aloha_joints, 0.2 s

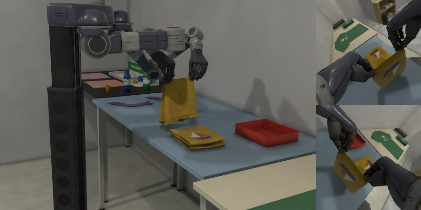R joints -26 93 -90 93 64 -115 143, 323 147 257, 8 14 -99, 89 -46 0, 0, tips 12 40 125, 22 51 126, 2 54 128, -13 47 122, -28 49 109. L joints 53 54 -44 93 85 -109 -33, 431 234 256, -19 -9 -98, -43 90 0, 0, tips 20 -36 126, 22 -52 126, 8 -47 126, -12 -47 122, -28 -48 109. Torso joints 626. Base. Camera 480 -1511 564, -12 96 -25, 99 13 2
[0.932, 0.949, -0.766, 1.631, 1.482, -1.903, -0.569, 0.00, 0.020, -0.036, 0.126, 0.022, -0.052, 0.126, 0.008, -0.047, 0.126, -0.012, -0.047, 0.122, -0.028, -0.048, 0.109, -0.451, 1.625, -1.574, 1.620, 1.113, -2.015, 2.491, 0.00, 0.012, 0.040, 0.125, 0.022, 0.051, 0.126, 0.002, 0.054, 0.128, -0.013, 0.047, 0.122, -0.028, 0.049, 0.109, 0.626, 0.000, 0.000, 0.000]

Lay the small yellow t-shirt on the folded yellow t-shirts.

[0.930, 0.971, -0.807, 1.620, 1.516, -1.883, -0.586, 0.00, 0.020, -0.073, 0.107, 0.018, -0.031, 0.116, 0.005, -0.038, 0.120, -0.012, -0.048, 0.122, -0.028, -0.049, 0.109, -0.467, 1.649, -1.600, 1.608, 1.163, -2.015, 2.541, 0.00, 0.019, 0.076, 0.107, 0.019, 0.032, 0.117, 0.005, 0.040, 0.120, -0.013, 0.047, 0.122, -0.028, 0.049, 0.109, 0.626, 0.000, 0.000, 0.000]
